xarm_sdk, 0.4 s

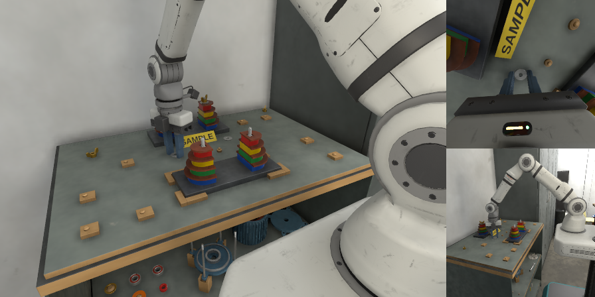R 608 102 24, -1 0 -100, -89 -46 1, 27. Base. Camera -33 296 372, 78 -42 -46, -48 -88 -1
arm.set_servo_cartesian([607.7, 101.9, 24.1, 179.7, 0.1, -62.3])
arm.set_gripper_position(206)
base.move(0.0, 0.0, 0.0)

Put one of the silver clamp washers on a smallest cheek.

arm.set_servo_cartesian([584.9, 99.4, 58.5, 179.3, 0.2, -62.3])
arm.set_gripper_position(131)
